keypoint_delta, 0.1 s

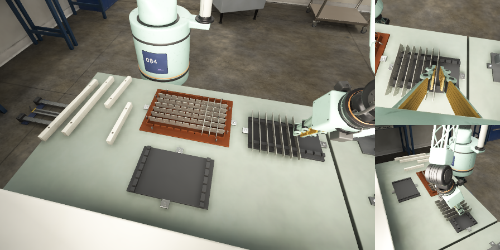R 410 519 380, 8 91 41, 98 0 -21, 13. Camera 581, 2 79 61, 100 -3 0

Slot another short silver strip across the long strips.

R499508500502500500502500500
